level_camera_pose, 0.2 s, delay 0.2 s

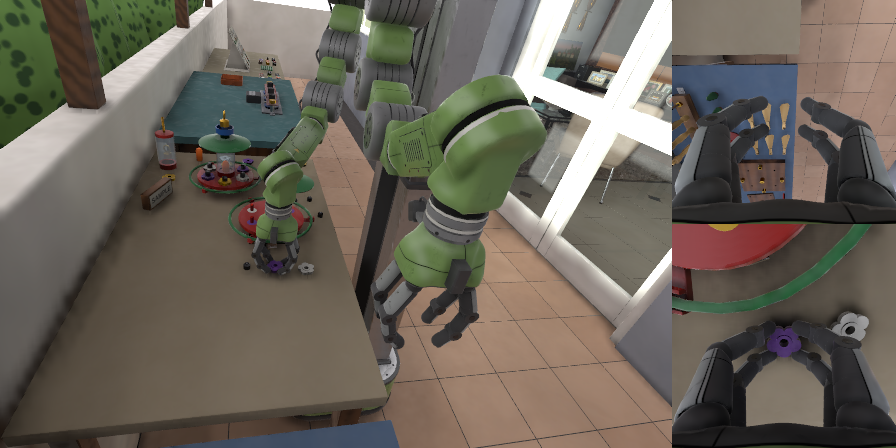R -71 593 703, 0 100 0, 100 0 -5, 17, tips 19 -16 146, 18 17 146, -18 16 146, -18 -17 146. L 145 342 314, 0 100 0, 99 0 15, 36, tips 18 26 146, 18 -26 146, -18 -26 146, -18 26 146. Base. Camera 611, 7 54 84, 99 -13 0
R482648426500600500600500495017t500500500i500500500m500500500r500500500 L536585329500600500599500515036t500500500i500500500m500500500r500500500 B500500500

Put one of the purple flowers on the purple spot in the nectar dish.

R482644426500600500600500495002t499511496i500482493m500483493r500518493
